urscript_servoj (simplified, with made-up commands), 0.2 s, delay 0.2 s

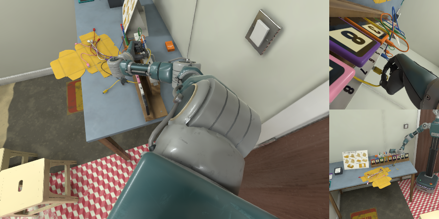R joints 25 47 -34 71 -23 -92 17, 457 -601 1002, -58 -79 -21, 81 -58 -9, 0, tips 18 38 106, 20 52 109, 7 45 63, -10 44 55, -22 42 50. Torso joints 862. Base. Head -63 62. Camera 82 -62 1564, 21 -42 -88, -89 -46 0
servoj([0.4298, 0.8287, -0.5953, 1.2359, -0.3958, -1.6095, 0.3046])
rq_move(255)
set_thumb([0.018, 0.038, 0.106])
set_index([0.020, 0.052, 0.109])
set_middle([0.007, 0.045, 0.063])
set_ring([-0.010, 0.044, 0.055])
set_little([-0.022, 0.042, 0.050])
set_torso([0.862])
set_base([0.000, 0.000, 0.0000])
set_head([-1.0970, 1.0814])

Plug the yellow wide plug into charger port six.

servoj([0.4170, 0.8166, -0.6026, 1.2250, -0.4485, -1.6084, 0.3853])
rq_move(254)
set_thumb([0.020, 0.055, 0.096])
set_index([0.023, 0.036, 0.096])
set_little([-0.022, 0.042, 0.051])
set_base([0.000, 0.000, -0.0001])
